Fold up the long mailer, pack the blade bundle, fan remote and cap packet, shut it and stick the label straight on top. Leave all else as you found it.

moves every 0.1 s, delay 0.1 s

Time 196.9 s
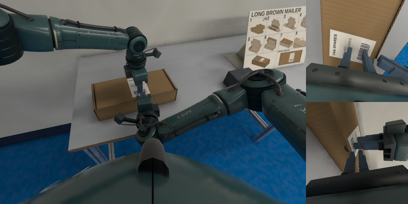C549 R495601350487525596492403524010e569559315 L489605362497599510533510406028e431527316 E500550

hold
hold
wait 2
R499501501
hold
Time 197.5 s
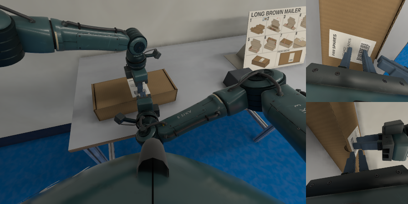C549 R495601350487525596492403524010e569559315 L489605362497600509533510406028e431527317 E500550

hold
hold
L500491500
R501497502 L497476499500500500532
R503479503499500500500 L481472494e478481492
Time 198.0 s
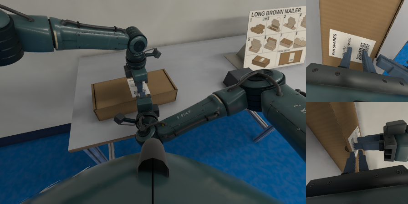C550 R495601350487525596492403524010e569559315 L489601361497600509533510406033e430525315 E500550

R508462505497499499540 L463482487499500499500e463484487
R521465515491498498540 L453489484498500499500
R533480525485496497540 L453491484497500499500
R542492530482496497536 L454491484
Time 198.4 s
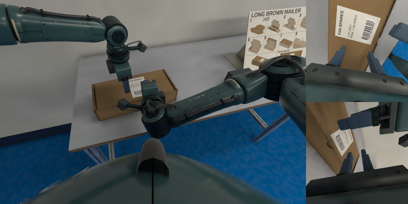C549 R503589356486537592488407536033e582547315 L472595356498600507533507406060e413521309 E500550

R543497530482495497500 L454490483498500500500e460495475
R543501531482495497500 L452491483497500500500e462496473
R543502531481496496500 L453491484497500499500e465497472
R544503531481496496500 L453492484497500499500
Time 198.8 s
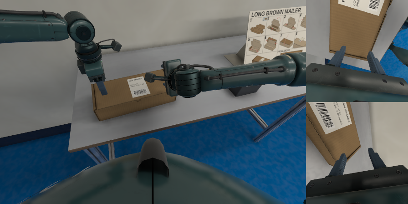C549 R521589369483561577481421558060e600536308 L452591349499600504533504406060e397519298 E500550

R544503530481496497500 L453491483
R544503530481496497500 L453491483497500500500
R540501528483496497500 L456491485497500500500
R526500518489497498500 L472495490
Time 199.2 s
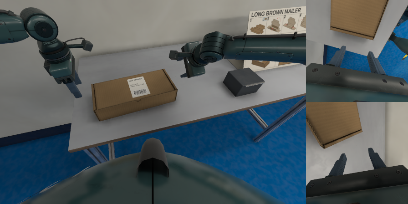C549 R539590381482580558475440576060e606529304 L433587342500600500533500406060e384521285 E500550

hold
R500501499499499500500
R499501499 L500500501
hold
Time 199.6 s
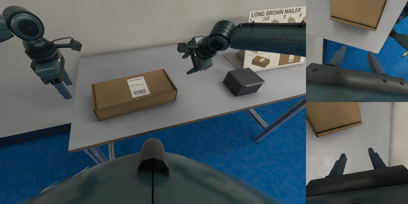C549 R542590382481582554473443578060e606528304 L430586341500600500533500406060e383521283 E500550

hold
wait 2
R500500499
Re499495500
Le501497500
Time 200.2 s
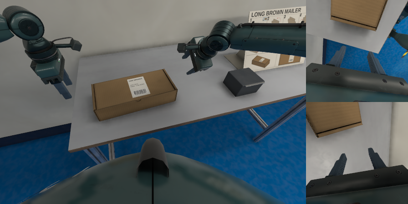C549 R542590382481582554473443578060e606528304 L430586341500600500533500406060e383521283 E500550

hold
hold
hold
hold
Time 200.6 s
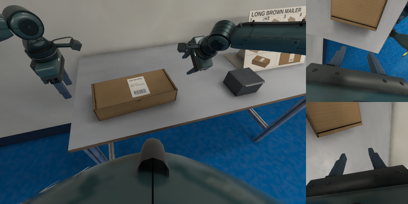C549 R542590382481582554473443578060e606527304 L430586341500600500533500406060e383520283 E500550

hold
hold
hold
hold
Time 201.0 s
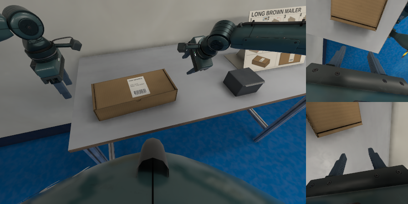C549 R542590382481582554473443578060e606527304 L430586341500600500533500406060e383520283 E500550

hold
hold
hold
hold
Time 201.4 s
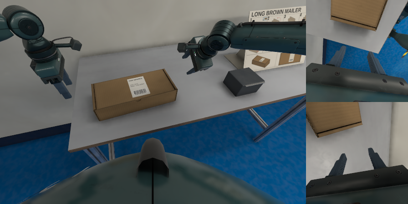C549 R542590382481582554473443578060e606527304 L430586341500600500533500406060e383520283 E500550

done
